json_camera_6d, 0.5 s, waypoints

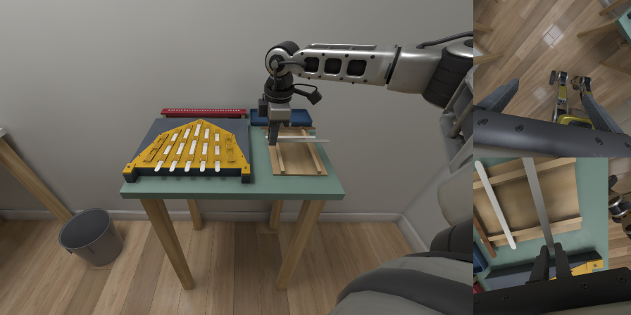R 98 -51 576, 0 75 66, 0 66 -75, 11. L -382 56 81, 0 75 66, 85 -34 39, 110. Base. Head -31 41. Camera 416, 0 -75 -66
{"right": {"position": [0.098, -0.051, 0.576], "rotation": [1.000, 0.002, -0.003, -0.003, 0.657, -0.754], "gripper": 0.011}, "left": {"position": [-0.382, 0.056, 0.081], "rotation": [-0.519, -0.561, 0.645, 0.855, -0.341, 0.391], "gripper": 0.110}, "base": [0.000, 0.000, 0.000], "head": [-0.545, 0.716]}

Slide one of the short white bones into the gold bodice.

{"right": {"position": [-0.042, 0.001, 0.512], "rotation": [0.856, -0.339, 0.392, 0.518, 0.566, -0.642], "gripper": 0.000}, "left": {"position": [-0.382, 0.055, 0.081], "rotation": [-0.519, -0.561, 0.645, 0.855, -0.341, 0.391], "gripper": 0.110}, "base": [0.000, 0.000, 0.000], "head": [-0.544, 0.717]}
